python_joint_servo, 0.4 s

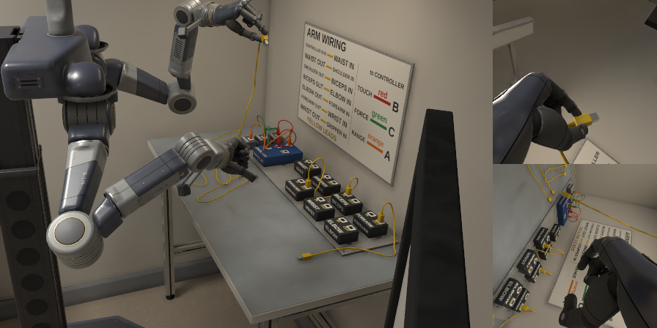R joints 95 58 -84 122 91 -51 -97, 460 -238 1053, 85 0 -53, 0 100 0, 23, tips 16 20 106, 16 74 107, 7 43 74, -10 40 66, -22 39 60. L joints 2 72 -23 102 41 -67 -10, 526 -60 1362, 72 -46 -52, -17 62 -77, 4, tips 16 -32 124, 16 -58 126, 7 -45 62, -10 -43 56, -22 -42 51. Torso joints 601. Base. Camera 105 -1357 1637, 26 86 -43, 96 -27 3
right.servo_j([1.667, 1.005, -1.458, 2.122, 1.581, -0.889, -1.685])
right.gripper.move(0.023)
right.move_thumb(0.016, 0.020, 0.106)
right.move_index(0.016, 0.074, 0.107)
right.move_middle(0.007, 0.043, 0.074)
right.move_ring(-0.010, 0.040, 0.066)
right.move_little(-0.022, 0.039, 0.060)
left.servo_j([0.036, 1.253, -0.400, 1.786, 0.710, -1.178, -0.170])
left.gripper.move(0.004)
left.move_thumb(0.016, -0.032, 0.124)
left.move_index(0.016, -0.058, 0.126)
left.move_middle(0.007, -0.045, 0.062)
left.move_ring(-0.010, -0.043, 0.056)
left.move_little(-0.022, -0.042, 0.051)
torso.move(0.601)
base.move(0.000, 0.000, 0.000)

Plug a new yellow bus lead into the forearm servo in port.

right.servo_j([1.665, 1.004, -1.458, 2.118, 1.583, -0.889, -1.688])
right.gripper.move(0.024)
right.move_index(0.016, 0.074, 0.108)
left.servo_j([0.034, 1.254, -0.401, 1.783, 0.709, -1.176, -0.171])
left.gripper.move(0.000)
left.move_thumb(0.017, -0.050, 0.118)
left.move_index(0.019, -0.041, 0.119)
left.move_middle(0.007, -0.044, 0.063)
left.move_ring(-0.010, -0.043, 0.055)
left.move_little(-0.021, -0.042, 0.051)
base.move(0.040, 0.083, -0.250)
